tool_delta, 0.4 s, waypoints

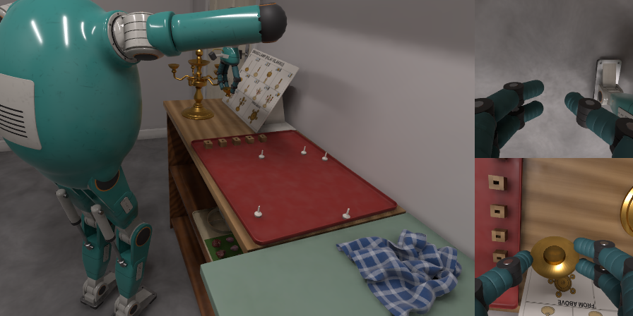R -7 309 1122, 1 100 2, -55 -1 83, 39, tips 0 -29 146, 12 27 147, -12 28 147. L -698 886 1194, 0 100 1, 90 0 -43, 20, tips 0 19 146, 12 -18 147, -12 -18 147. Base. Camera 1314, 4 48 88, 100 -8 0

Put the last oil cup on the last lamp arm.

R564616441499501485485t500508498i500495499m500494499 L500500500500500500501t500500500i500500500m500500500 B500500500
